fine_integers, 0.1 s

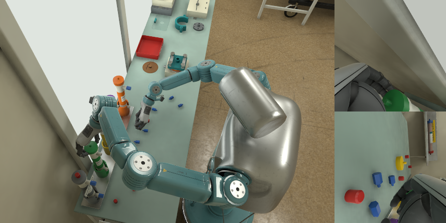R 588 -71 30, 56 25 -79, -40 92 0, 14, tips 18 26 107, 17 67 107, 6 44 74. L 628 227 283, 0 0 -100, -35 -94 0, 45, tips 15 -16 124, 21 -76 125, 4 -77 125. Base. Camera 194 563 1254, 18 -52 -83, -93 -36 3
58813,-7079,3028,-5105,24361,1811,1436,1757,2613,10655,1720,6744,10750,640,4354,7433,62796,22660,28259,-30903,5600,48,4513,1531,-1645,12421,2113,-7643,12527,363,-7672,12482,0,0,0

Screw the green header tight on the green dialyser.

58814,-7078,3030,-5105,24361,1809,1455,1763,2591,10657,1698,6679,10710,638,4374,7396,62799,22675,28262,-30164,8732,46,3025,1727,-4044,11917,2050,-5977,12228,398,-6893,12299,-1,-4,1
